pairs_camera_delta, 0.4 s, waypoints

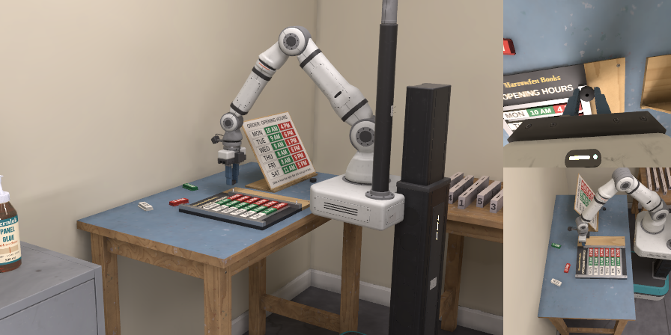R -72 49 2357, 0 97 24, 61 -19 77, 26. Base. Camera 669, 0 -97 -24

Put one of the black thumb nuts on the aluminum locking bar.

position x=+5 y=+7 z=-13 rotation rx=-0.5 ry=-4.5 rz=-0.6 grip=-26 | base forward=+0 left=+0 turn_left=+0.0
